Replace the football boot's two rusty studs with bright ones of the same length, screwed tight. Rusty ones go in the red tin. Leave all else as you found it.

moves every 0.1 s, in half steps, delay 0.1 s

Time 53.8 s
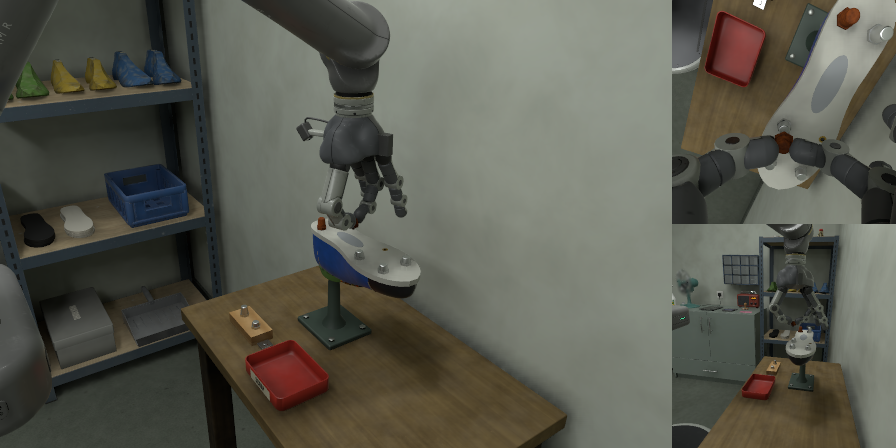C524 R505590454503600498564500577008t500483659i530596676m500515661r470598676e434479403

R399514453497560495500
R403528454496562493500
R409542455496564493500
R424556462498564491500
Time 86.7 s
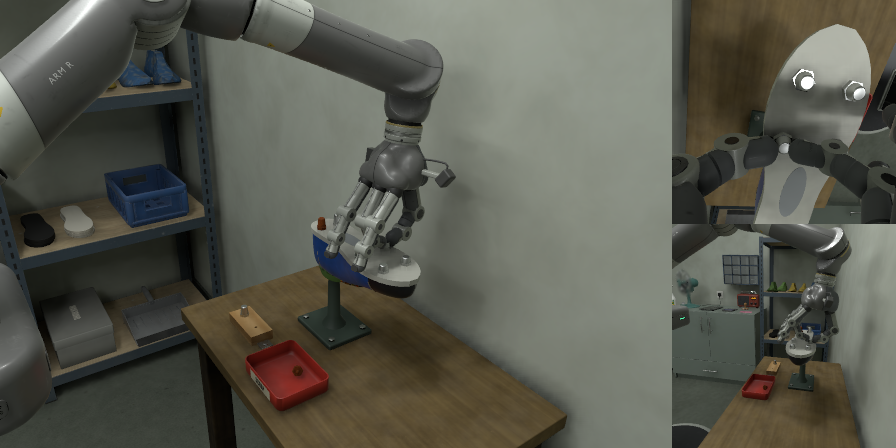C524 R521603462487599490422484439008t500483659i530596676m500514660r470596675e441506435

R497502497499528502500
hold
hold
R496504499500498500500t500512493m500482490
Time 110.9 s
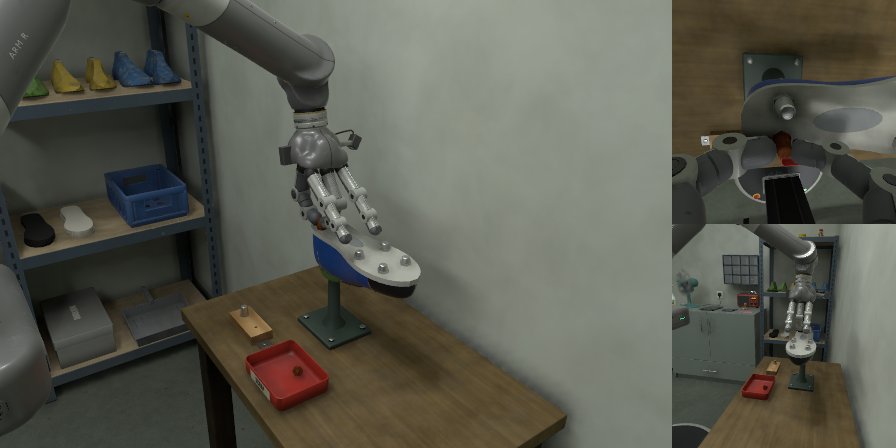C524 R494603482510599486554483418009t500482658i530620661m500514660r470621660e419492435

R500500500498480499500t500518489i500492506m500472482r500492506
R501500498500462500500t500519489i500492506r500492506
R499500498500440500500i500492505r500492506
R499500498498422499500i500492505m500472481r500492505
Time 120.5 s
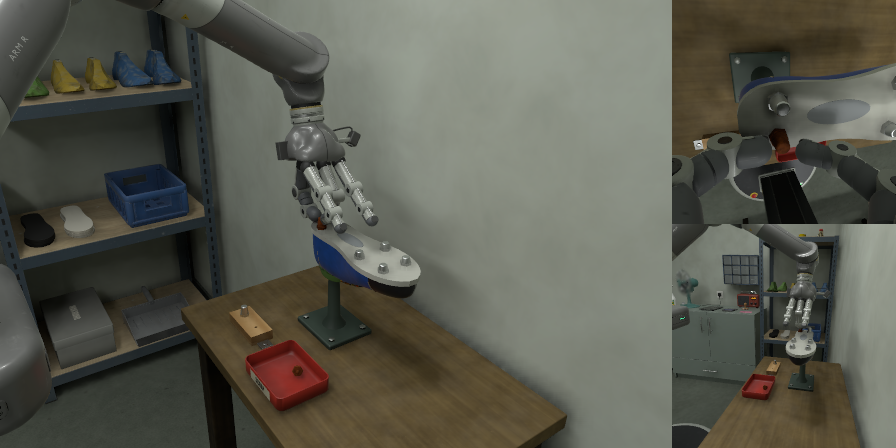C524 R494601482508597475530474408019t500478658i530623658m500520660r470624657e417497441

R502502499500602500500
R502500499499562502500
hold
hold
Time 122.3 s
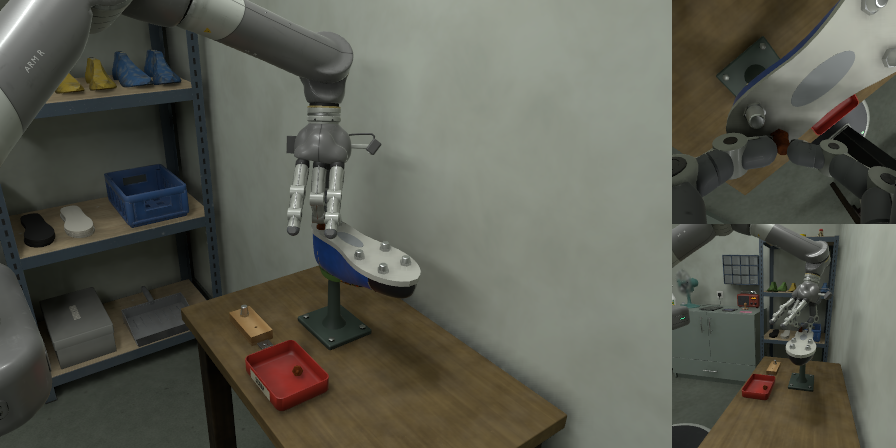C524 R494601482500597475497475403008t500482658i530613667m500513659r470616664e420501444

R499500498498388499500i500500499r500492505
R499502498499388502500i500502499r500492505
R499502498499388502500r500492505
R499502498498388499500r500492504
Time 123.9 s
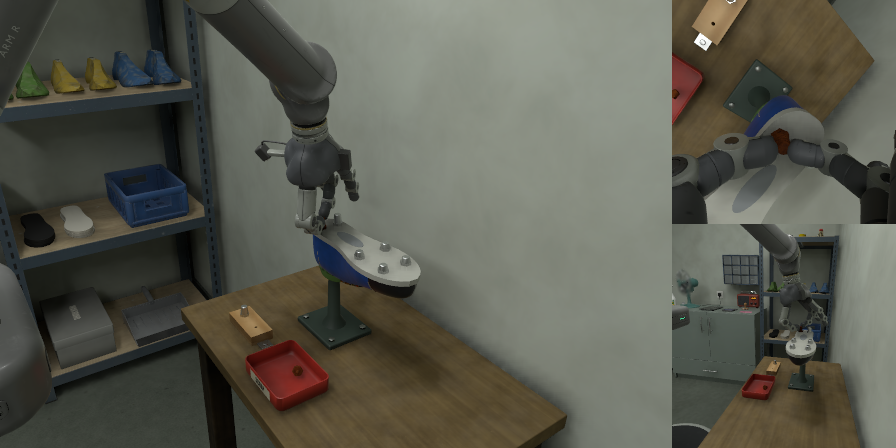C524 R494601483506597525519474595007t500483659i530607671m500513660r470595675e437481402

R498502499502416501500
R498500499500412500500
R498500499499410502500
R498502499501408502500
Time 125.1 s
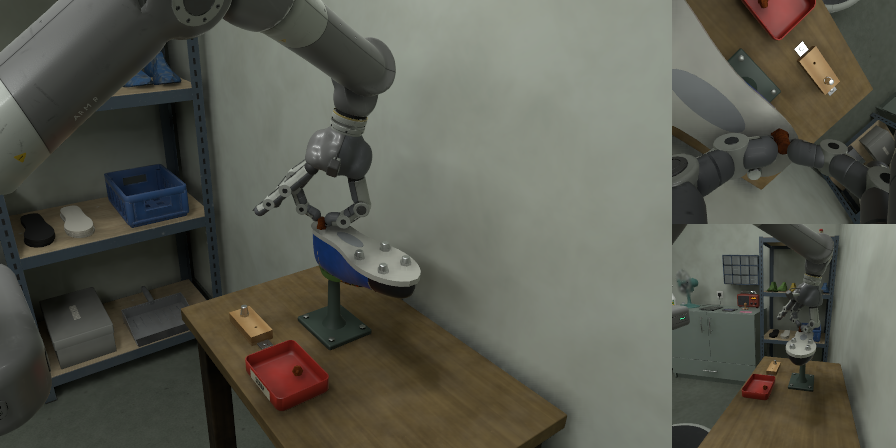C524 R494601483475597505405475518007t500482659i530607671m500513660r470595676e459499403

Rt500502499i500501500m500496499
Rt500499500m500501500r500501499
R499502498499510502500t500497500m500503500
R499502498500544500500t500496500i500500501m500504500
R499500498500578500500t500495499i500502499m500506500r500506498
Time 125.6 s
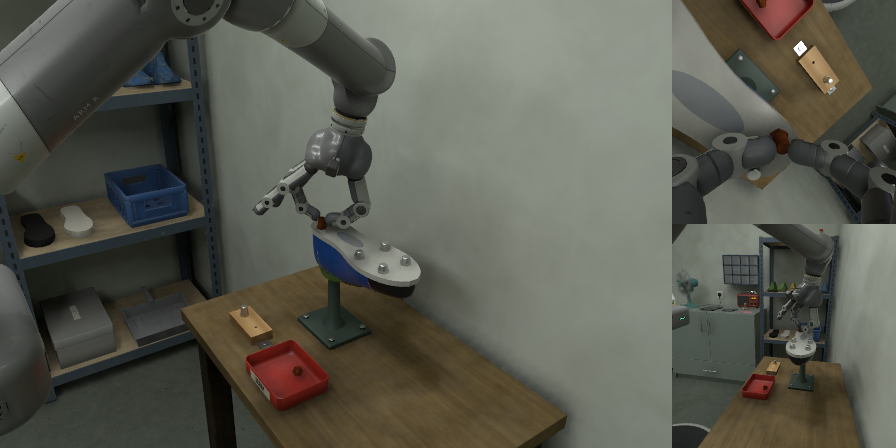C524 R493601483475597506407474525011t500480659i530608670m500515660r470595676e457497402

R499498498502594501500t500497499i500509493m500505500r500517491
R501500498502596501500t500499499i500511491m500503500r500520488
R501498498500594500500i500509493r500518488
R498498499500592500500t500501500r500513491
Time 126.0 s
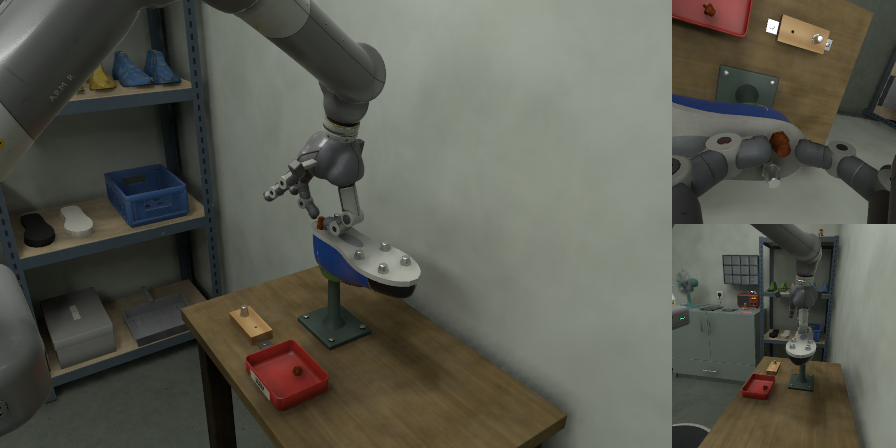C524 R494602482485597521445474579019t500477658i530612667m500520660r470613666e449488399

R498500499501590498500i500506495r500508493
R498500499501586498500i500513489r500505496
R498498499500580500500
R498498499500578500500i500510491
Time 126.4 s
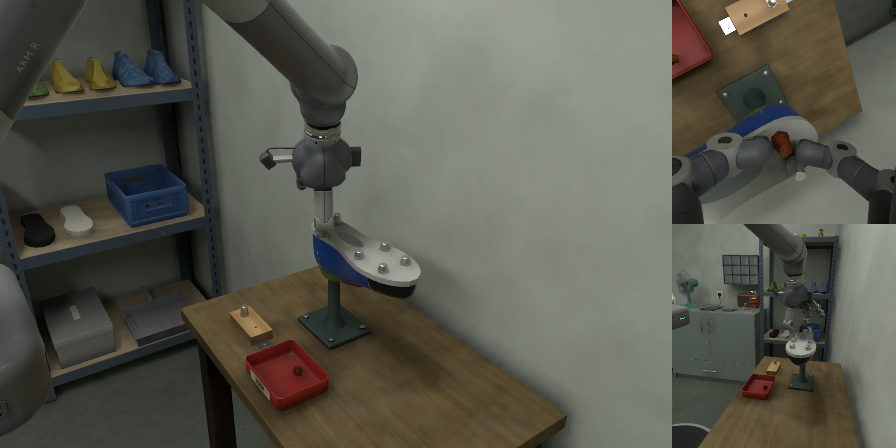C524 R494601483500597526499474597019t500478658i530616665m500520660r470623658e440482400

R498500499500578500500i500504496
R498498501501578498500i500503497
R499498502499576498500i500502498
R499498502498576499500i500503497
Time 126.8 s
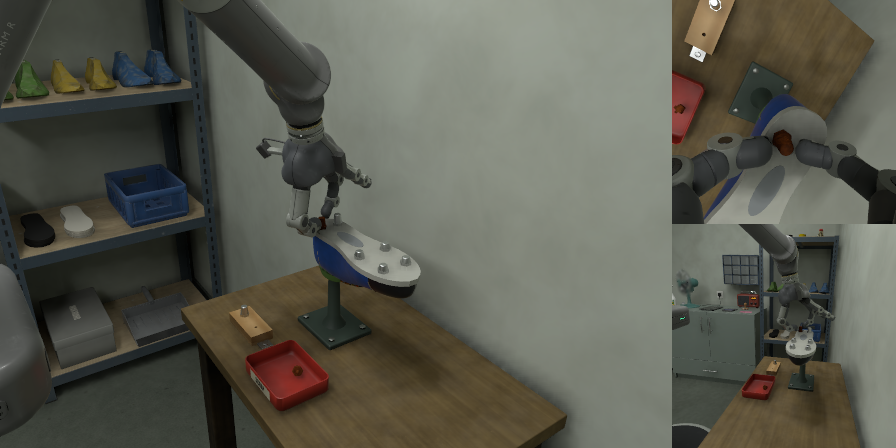C524 R494601482516596521560474575019t500478658i530622660m500520660r470625657e427478409

R499500502500576500500i500504496
R499500502500578500500
R498502501498582499500
R499504502498588499500
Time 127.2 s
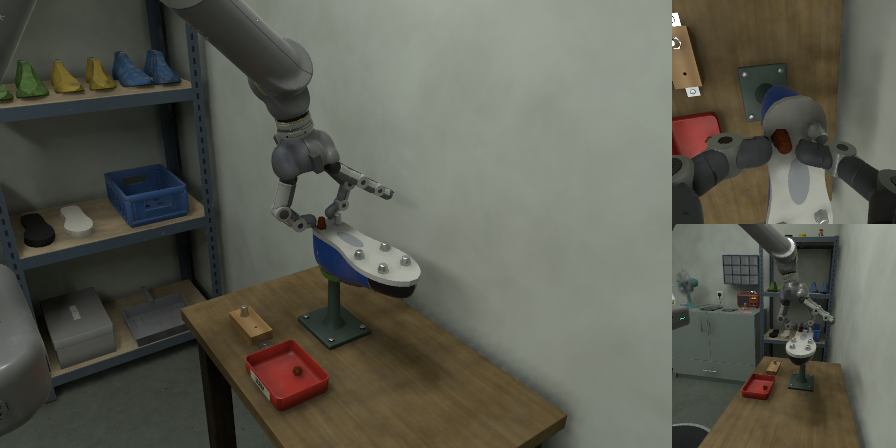C524 R494601482524597509592474529019t500478658i530621660m500520660r470625657e419480418

R499502502498596499500
R502500501498604499500
R502500501498610499500
R501502502498612499500
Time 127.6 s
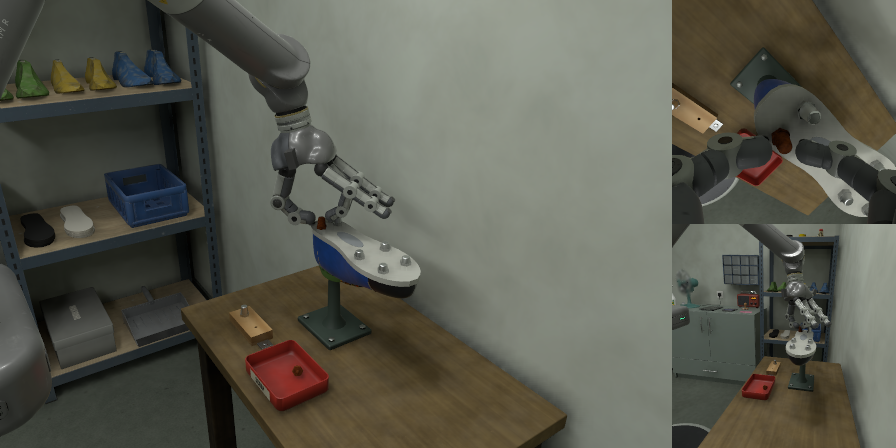C524 R494601482524597492591475467019t500478658i530621660m500520660r470625657e416485428

R501502502498612499500
R502502501500610500500
R502502501500610500500
R502500499499606502500
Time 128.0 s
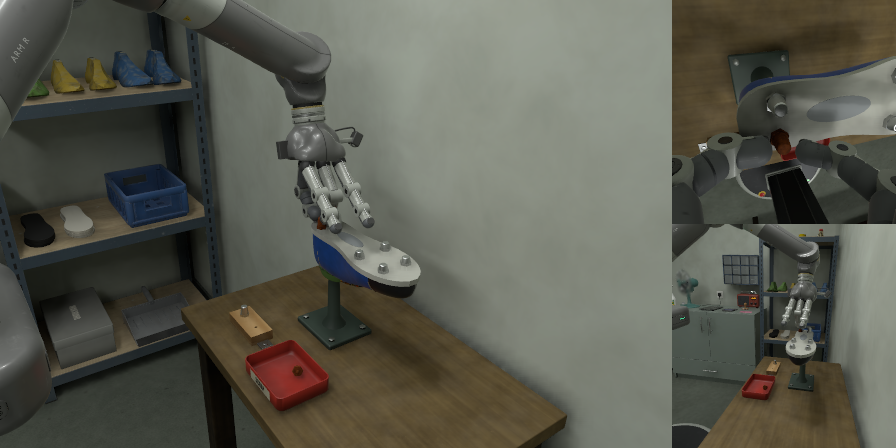C524 R494601482507597475524475406019t500478658i530621660m500520660r470625657e418499442

R502500501499572502500
hold
R499500498500504500500
hold
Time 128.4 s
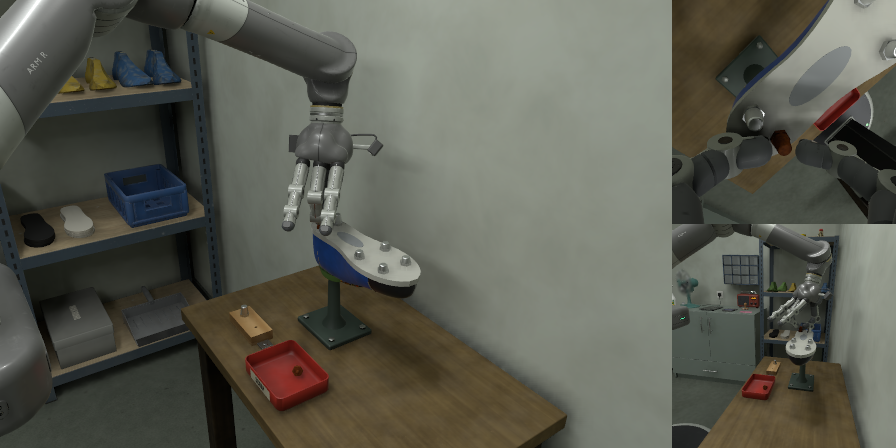C524 R494601482495597475482474405019t500478658i530621660m500520660r470625657e421503445

R501500498500498500500
R500500500t500502500i500503497m500498500
Rt500505500m500495500
hold
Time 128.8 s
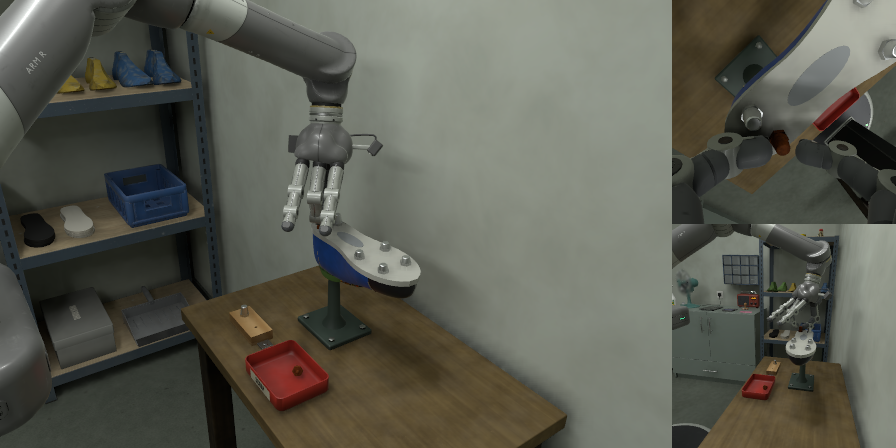C524 R494601482496597475483474405018t500478658i530621660m500520660r470625657e421503445

Rt500504500m500495500
Rt500499500m500495500
Rt500501499m500497499
Rt500508495i500501499m500487492r500497502
Rt500515491i500498502m500478485r500493506
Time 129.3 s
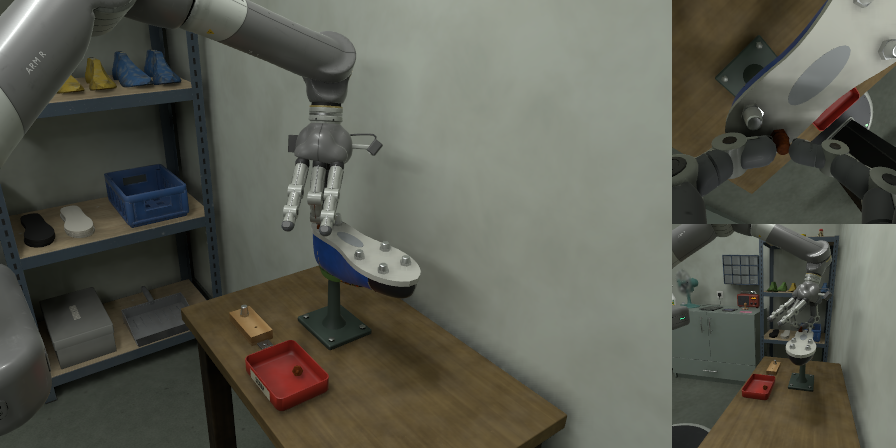C524 R494601482496597475483474405010t500481658i530620661m500514660r470624657e421503445

R500500500500498500500t500518489i500494504m500474482r500493506
R501500498500462500500i500493505m500475483r500492506
R499500498500416500500t500519488i500493505m500473482r500492506
R499500498498394499500i500492505r500492506e480454467
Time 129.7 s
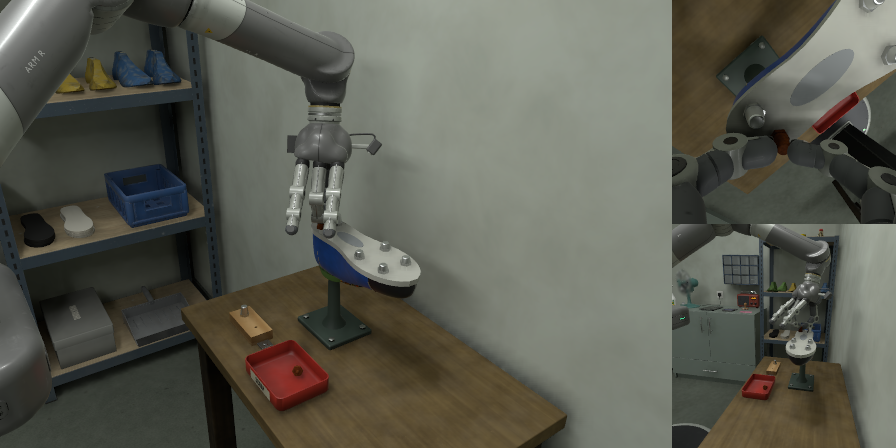C524 R494601482499597475494475403008t500482658i530614666m500513659r470617664e420501444

R499500498498390499500i500492505r500492505
R499502498500390500500i500492505r500493505
R499502498500388500500i500493504r500495503
R499502498498388501500
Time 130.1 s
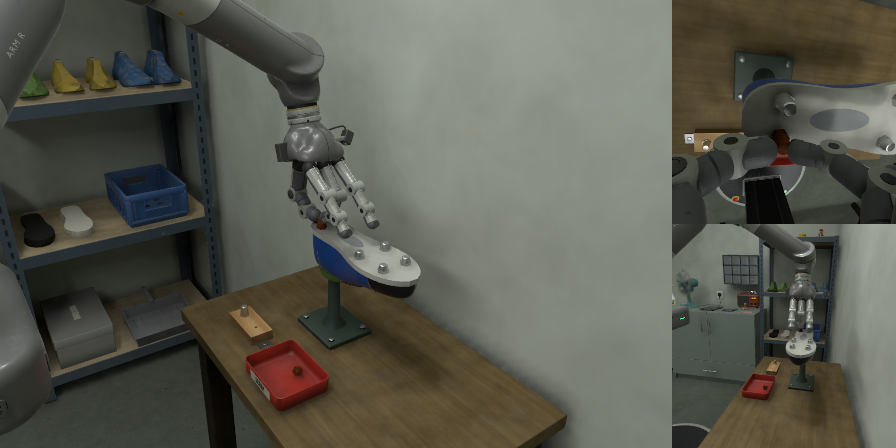C524 R494601482518597482567474430008t500482658i530605672m500513659r470607671e416490435

R499502498498390499500r500499500
R499502498500398500500i500497501r500498501
R499502498500408500500i500497501r500497502
R499502498500412500500i500497501r500496502
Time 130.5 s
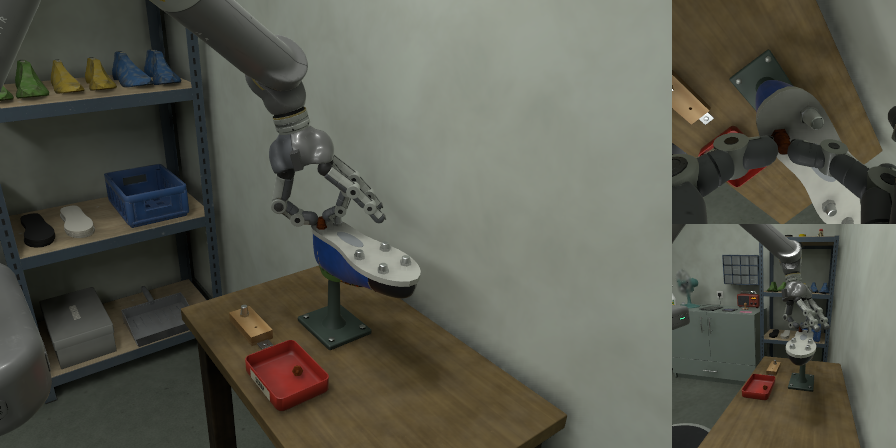C524 R494601482526597503596474511008t500483658i530599675m500513660r470604673e419480419

R499502498500416500500i500496501r500498501
R499502498499420502500
R498502499499424502500r500498500
R498502499500424500500
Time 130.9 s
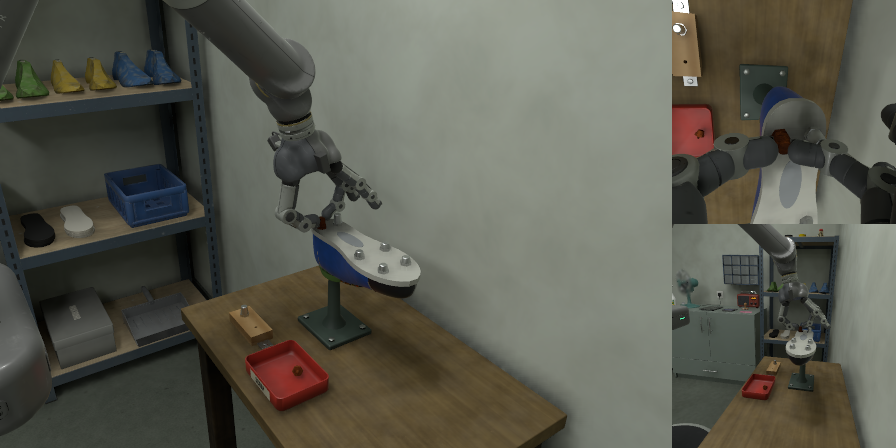C524 R494601482520597516575474561007t500483658i530594676m500513660r470601674e425478411

R498502499500424500500t500519487r500497501
R498502499500424500500r500496502
R498502499502422501500
R498502499501422502500
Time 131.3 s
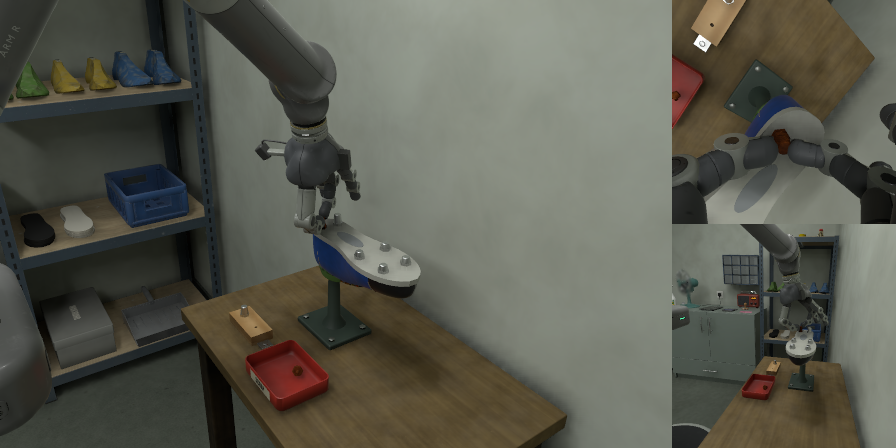C524 R494601483508597524528474592007t500483659i530594676m500513660r470597675e434480403

R498502499499418502500
R498500499500414500500
R498500499502412501500
R498502499501408502500
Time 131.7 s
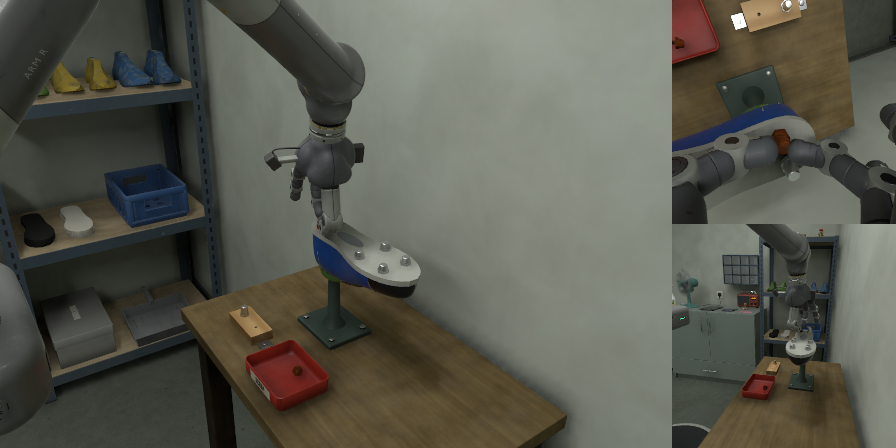C524 R494601483491597523460475588007t500483659i530594676m500513660r470595676e449487398

R498502499501406502500
R498500499499404502500
R498500499499406502500
R498500499501434502500
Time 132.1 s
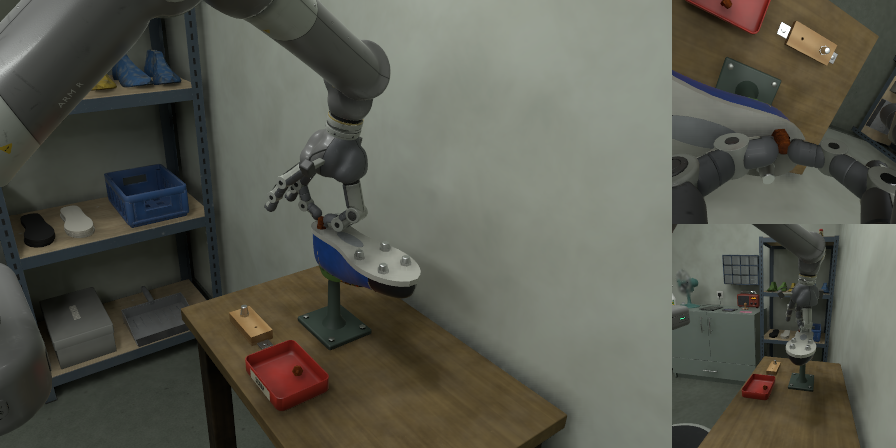C524 R494601483477597510411475539007t500483659i530594676m500513660r470595676e458497401

R498500499501474502500
hold
hold
Rt500513492m500481489
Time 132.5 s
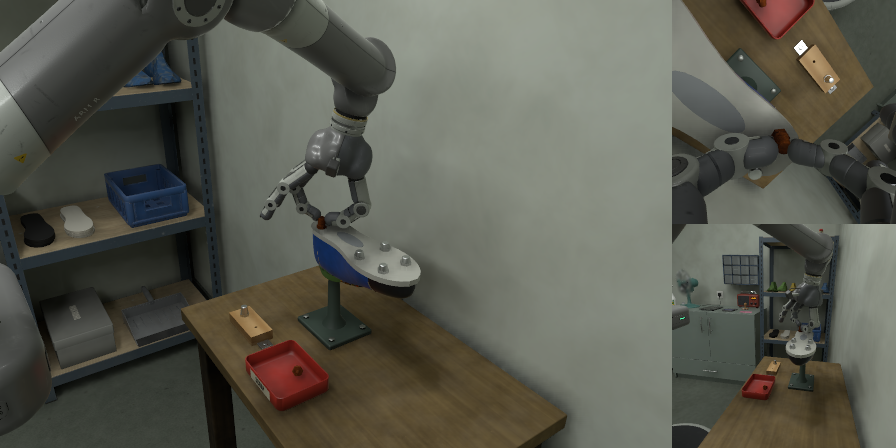C524 R494601483475597506405475520007t500482659i530594676m500513660r470595676e459499402

Rt500503498m500495498
Rt500499500m500501500
R499502498499508502500t500498500m500502500
R499502498500544500500t500496500m500504500
R499502498500580500500t500494499i500504498m500506500r500504498
R499498496500596500500t500496499i500515493m500506500r500516491
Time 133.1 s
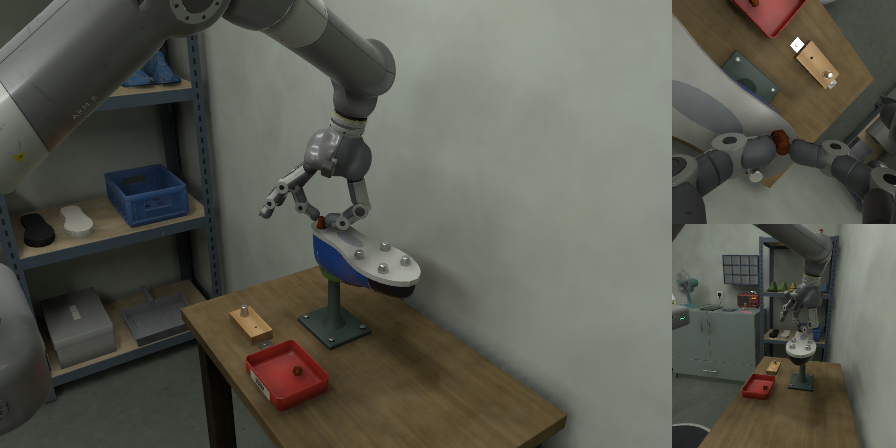C524 R494601483477597511412475541013t500480659i530594676m500516660r470595676e456495400

R499498498502598501500t500499499i500522488m500503500r500520488
R498498499502596501500i500519488r500516490
R498498499500592500500i500515489r500513490
R500500500500588500500t500501500i500510492r500510492
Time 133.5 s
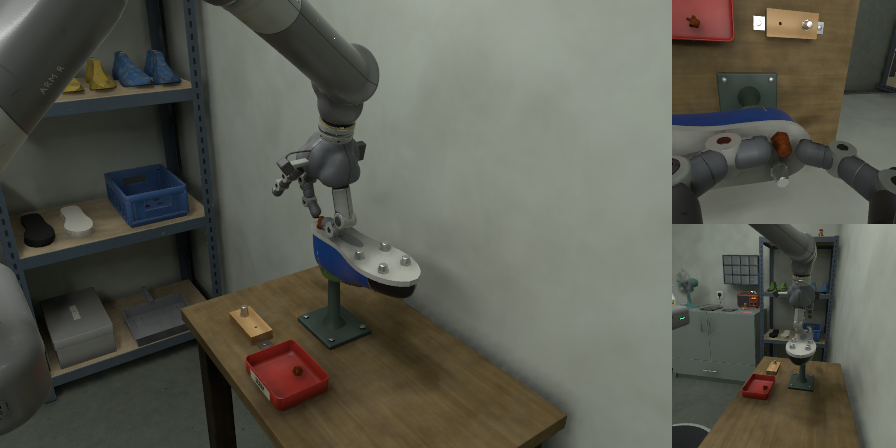C524 R494601482488597523455474586020t500477658i530614665m500520660r470613666e449488398

R500500500501584498500r500508494
R498500499501580498500
R498498499500578500500r500502498
R498498499498578499500i500501499
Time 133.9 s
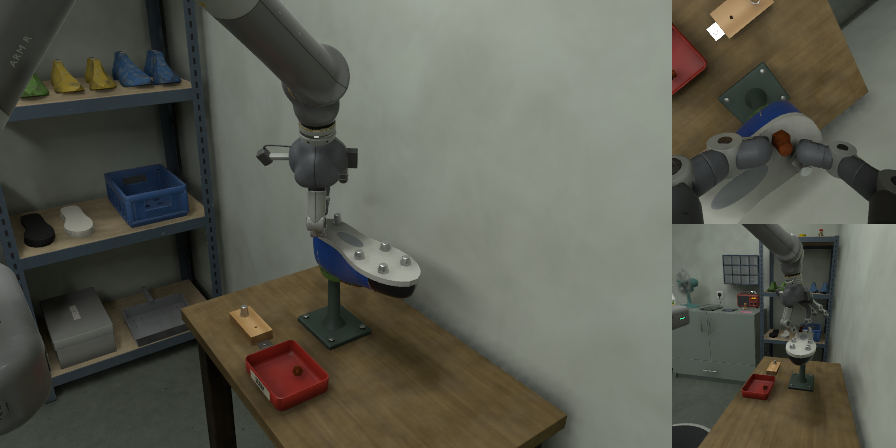C524 R494601482504596526516474595019t500478658i530623658m500520660r470624657e437481401

R498498501498576499500
R498498501501576498500
R499500502500578500500
R499502502498578499500
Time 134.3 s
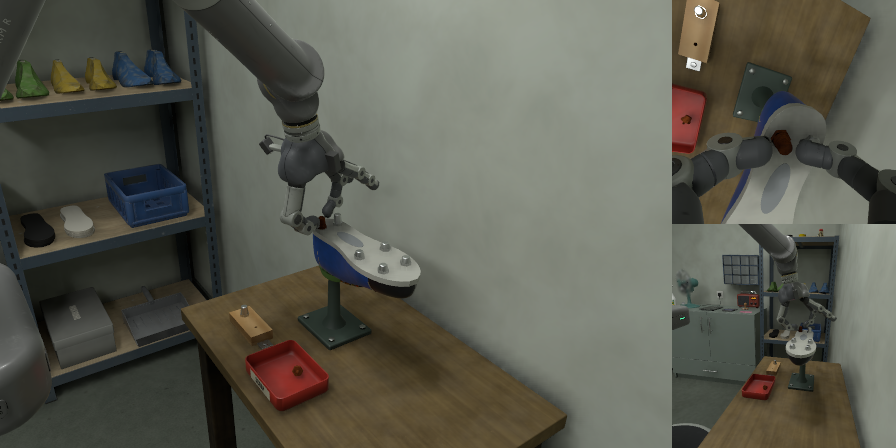C524 R494601482519596518572474564019t500478658i530624657m500520660r470624657e425478411

R499502502498580499500
R499500502498584499500
R500500500498590499500
R499502502498598499500
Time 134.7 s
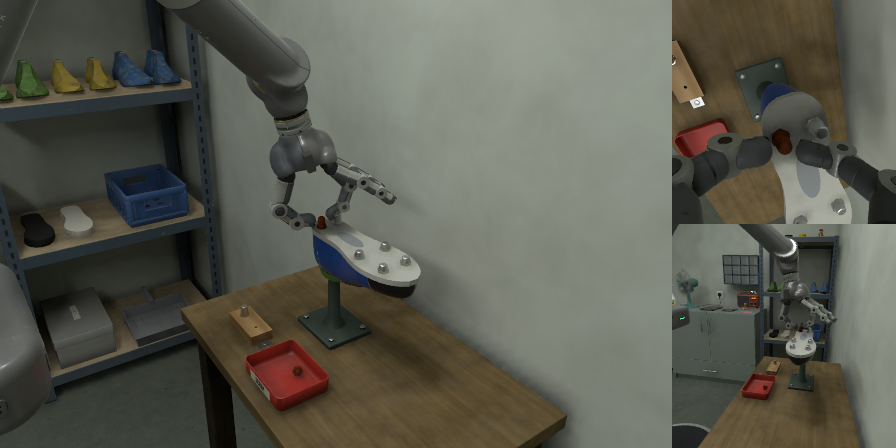C524 R494601482525597505595475517019t500478658i530624657m500520660r470624657e420480419

R499502502498606499500
R501502502498610499500
R501502502498610499500
R502500501498610499500
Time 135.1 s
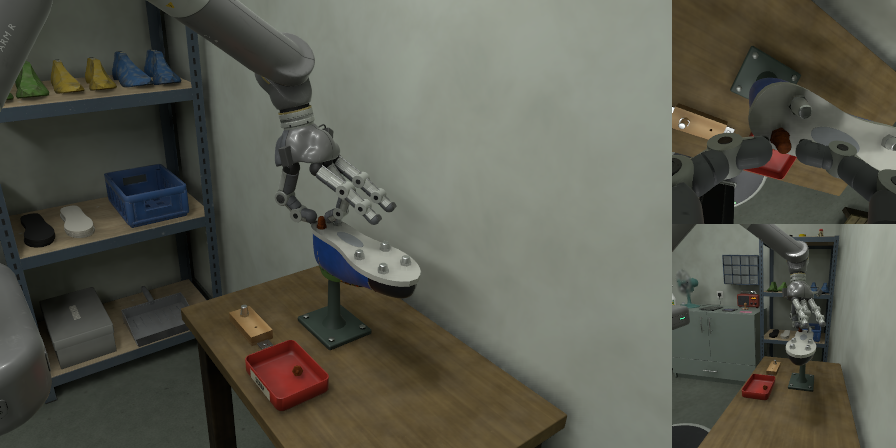C524 R494601482519597483572475436019t500478658i530624657m500520660r470624657e416491435

R502500501498610499500
R502502501500610500500
R502502501500602500500
R502500499500562500500
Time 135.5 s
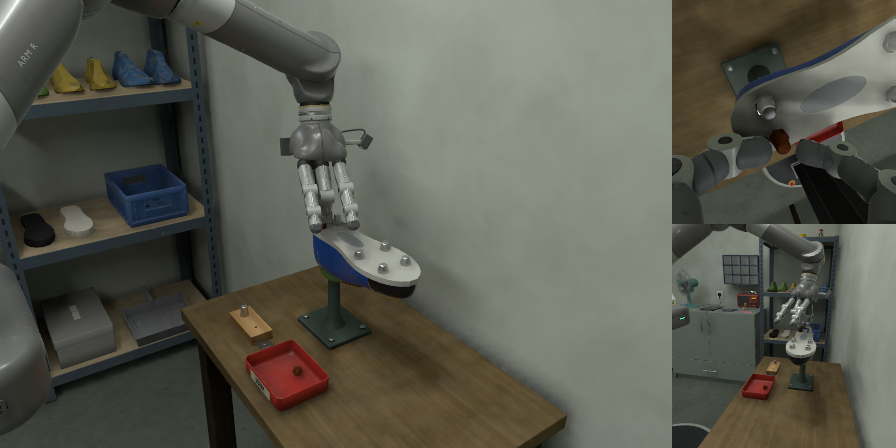C524 R494601482501597474500474403019t500478658i530624657m500520660r470624657e421501444

R501500498
hold
hold
R500500500499500502500t500504500m500496500
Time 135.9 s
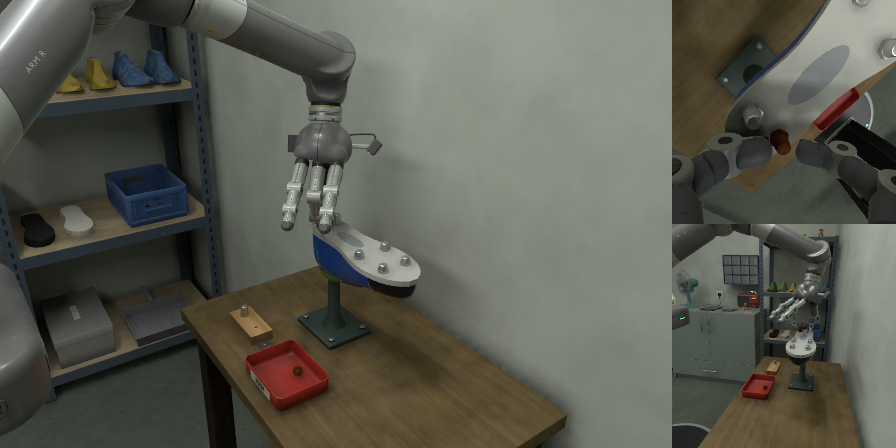C524 R494601482496597475483474405019t500478658i530624657m500520660r470624657e421502444

Rt500505500m500495500
Rm500495500
Rt500504500m500495500
R501500498t500498500m500495500
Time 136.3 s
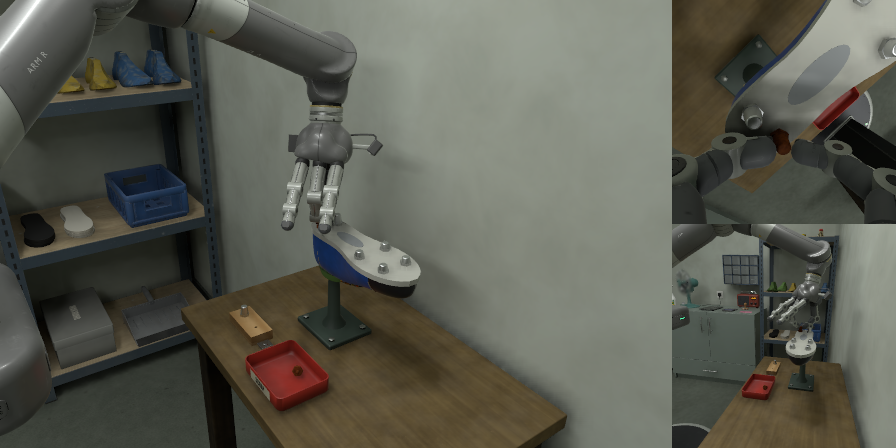C524 R494601482495597474483474405011t500481658i530624657m500516660r470624657e422503444

Rt500502498i500499501m500495497r500499501
Rt500509494i500494505m500485490r500497503
R502502501500492500500t500516490i500493506m500477483r500494505
R500500500500454500500t500518489i500492506m500475483r500492506
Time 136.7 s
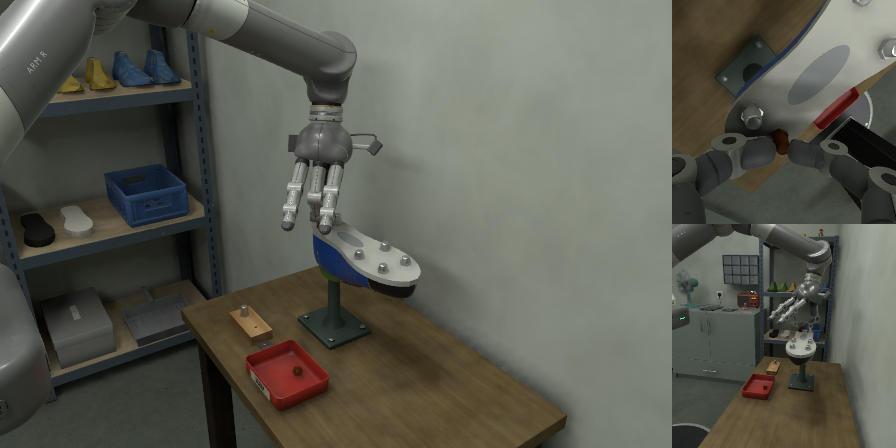C524 R494601482496597474485474405008t500482657i530620661m500513659r470622659e422502444

R501500498500412500500t500519489i500492506m500474483r500492506
R499500498500392500500i500492506r500492506
R499500498500388500500i500492505r500492505
R499500498500390500500i500492505r500492505
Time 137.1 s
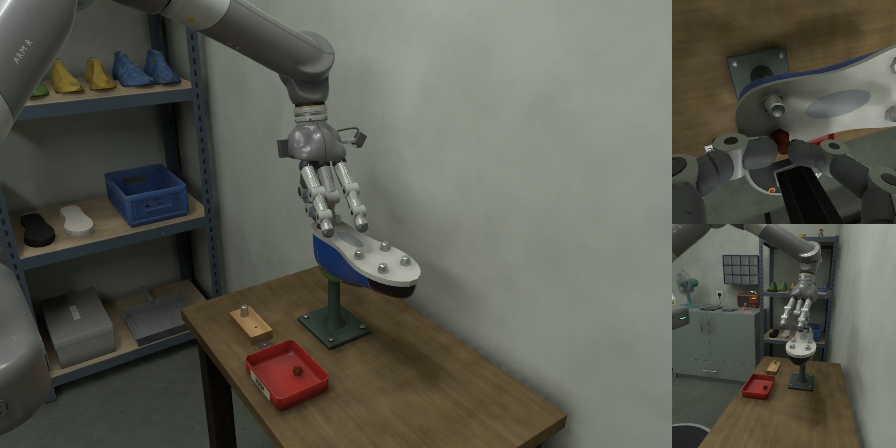C524 R494601482514597479555475420008t500482658i530610668m500513659r470611667e417493437

R499502498500392500500i500492505m500473482r500492505
R499502498500392500500i500492505r500493504
R501502498500392500500i500492504r500493504
R501502498498398499500i500494503r500493504
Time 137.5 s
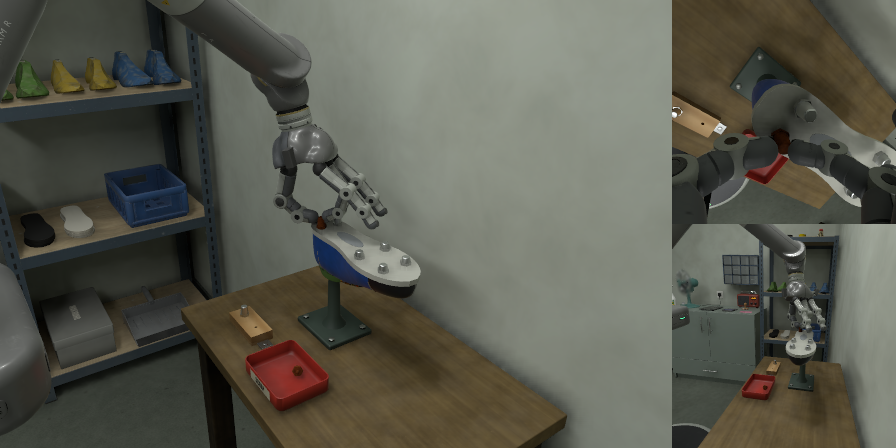C524 R494601482525597497596474487008t500483658i530600674m500513659r470602672e417483425

R501502498498406499500t500518488i500495502r500494503
R501502498500412500500i500496502r500494503
R501502498500418500500
R500502500500422500500
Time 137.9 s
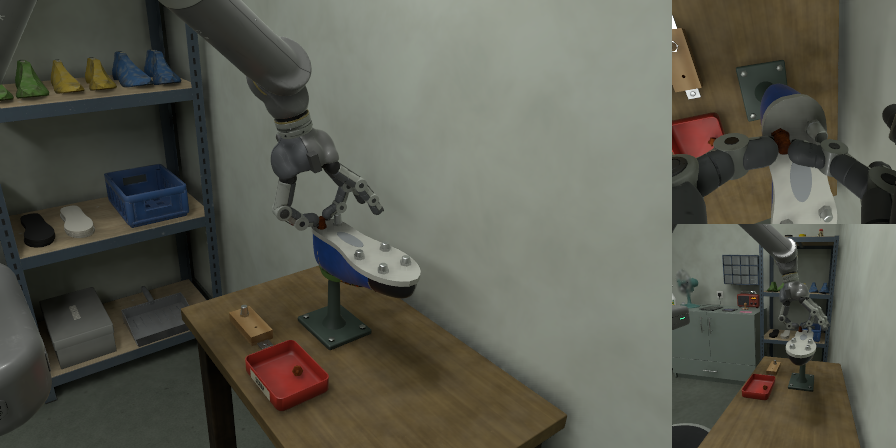C524 R494601482522597514582474551008t500483658i530595676m500514659r470596676e423479413

R498502499499424502500
R498502499499424502500
R498502499502426501500
R498500499502424501500
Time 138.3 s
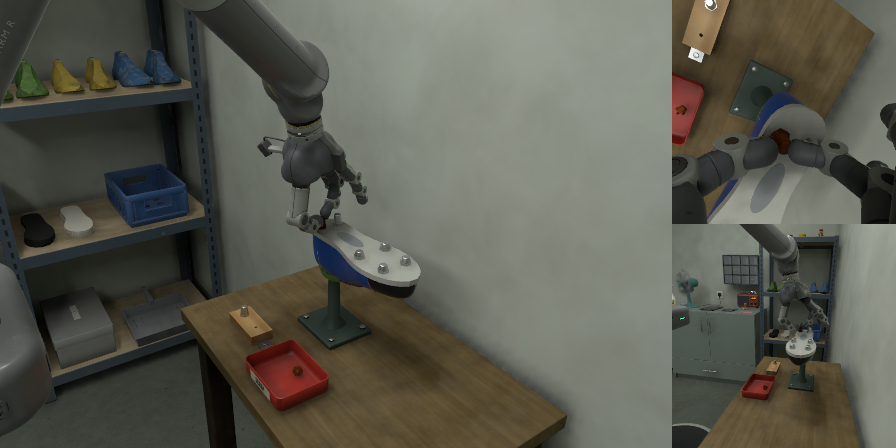C524 R494601482512597522546475585007t500483658i530595677m500514659r470595676e430479407

R498500499500422500500
R498502499499422502500
R498502499501418502500
R498500499501416502500
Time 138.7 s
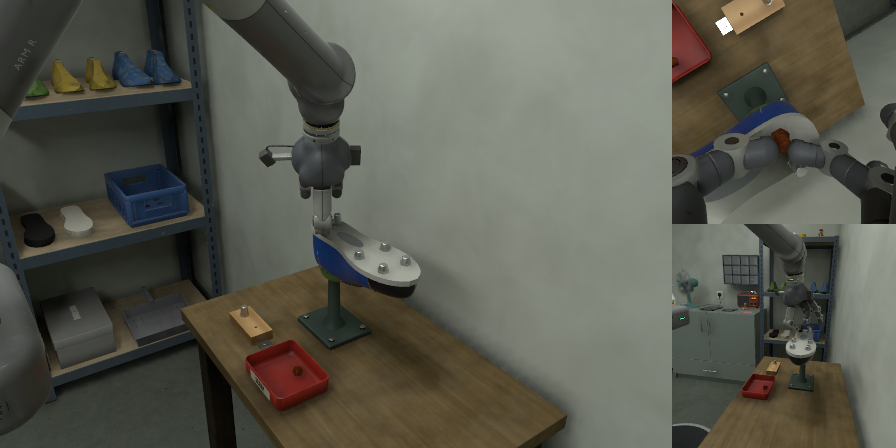C524 R494601483495597525481475595007t500483658i530595677m500514659r470595676e443484399

R498500499502412501500
R498500499502408501500
R498500499499406502500
R498500499499406502500
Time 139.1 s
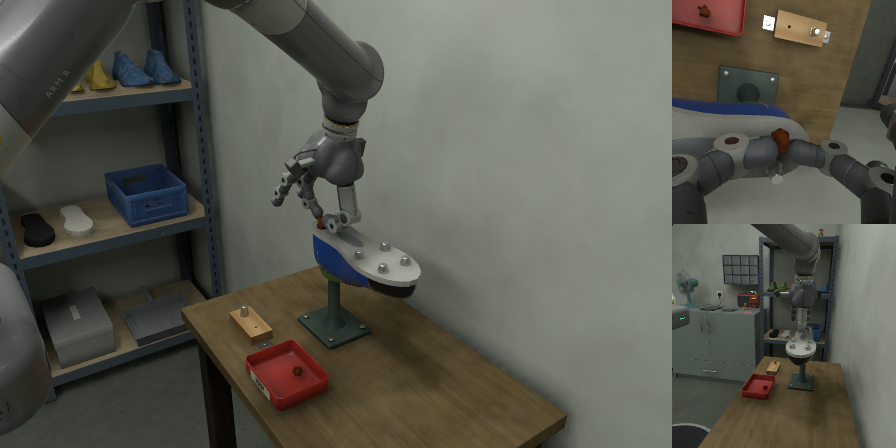C524 R494601483482597518430475567007t500483658i530594677m500513660r470595676e452490398

R498500499501412502500
R498502499502446501500
R499502498500482500500
hold
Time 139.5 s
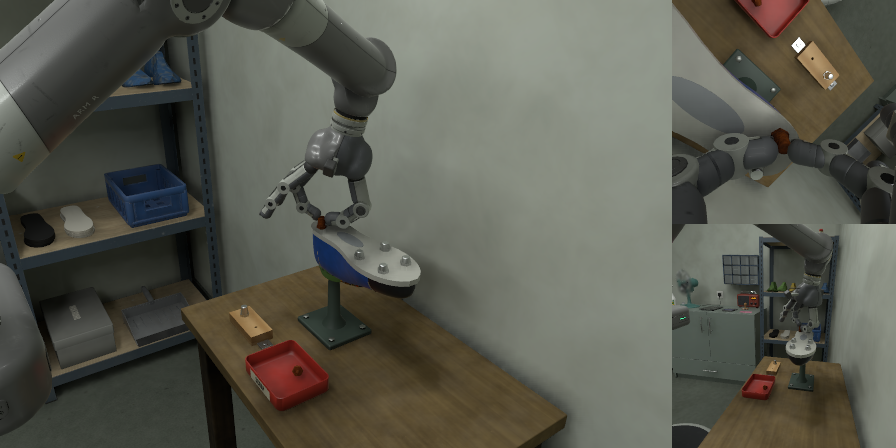C524 R494601483476597506406475523007t500483658i530594677m500513660r470595676e458498402

hold
Rt500514491m500479488
Rt500505497m500492496
Rt500499500m500501500
R499502498499510502500t500498500m500502500
R499502498499544502500t500497500m500504500
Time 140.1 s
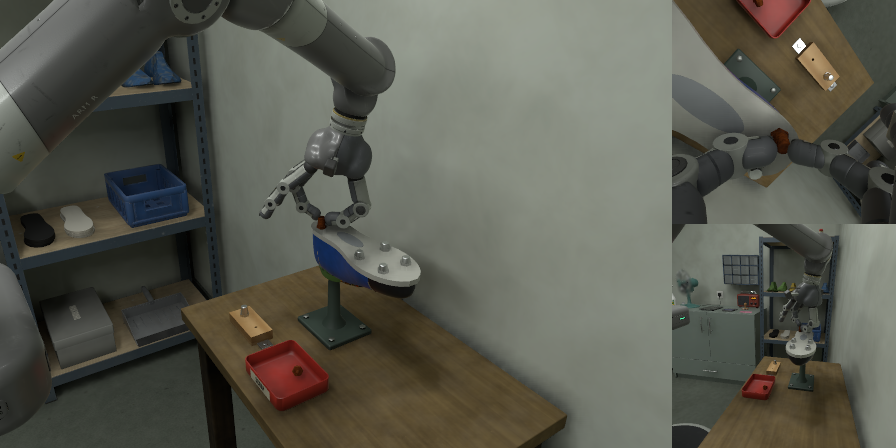C524 R494601483476597506406475524009t500482659i530594677m500514659r470595676e458498402

R499502496500580500500t500495500m500505501
R499500496500594500500i500515492m500505501r500514493
R499498498500596500500t500498499i500517491m500503500r500517491
R498498499500594500500i500516490r500517490
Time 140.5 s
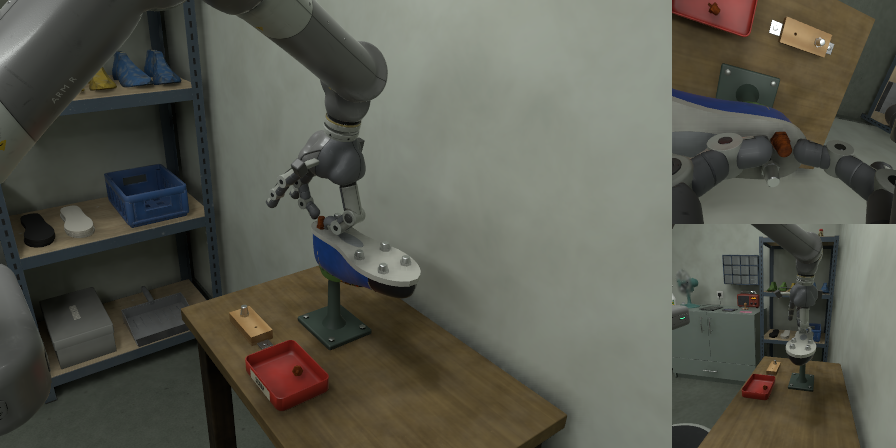C524 R494601482484597520442475577019t500477658i530606671m500519660r470606671e451490398

R498498499500590500500t500501500i500515489r500516489
R498500499500588500500i500513490r500513490
R500500500501584498500i500510492r500509493
R498500499501580498500
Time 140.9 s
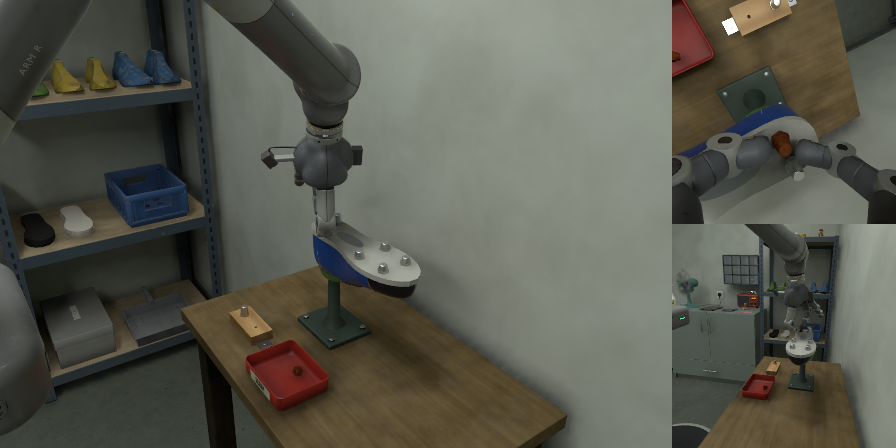C524 R494601482498597525496475597018t500478658i530621660m500520660r470621660e443484399

R498498499500576500500r500502498
R498500499500576500500i500501499
R499500502500578500500
R498500501498578499500
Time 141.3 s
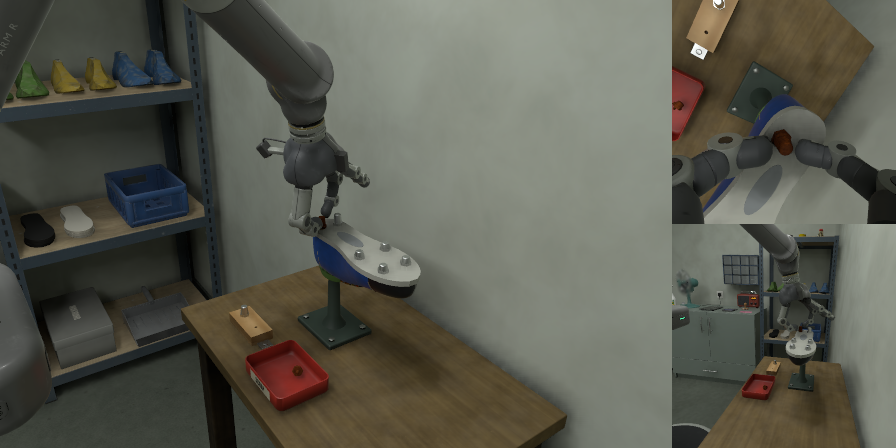C524 R494601482513597522551474582018t500478658i530624657m500520660r470624658e432479405

R498500501499576498500
R499500502499576498500
R499500502498578499500
R499500502498586499500
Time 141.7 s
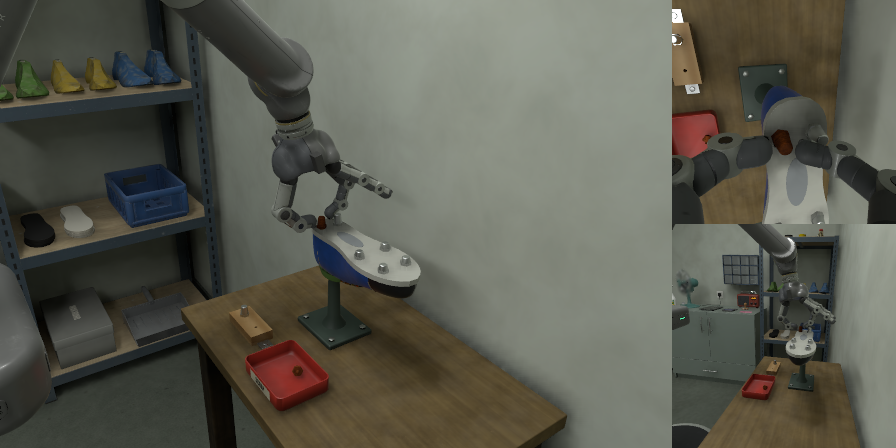C524 R494601482524597509591474533018t500478658i530624657m500520660r470624657e421479416

R500500500498592499500
R499502502498598499500
R501502502498606499500
R501502502498610499500
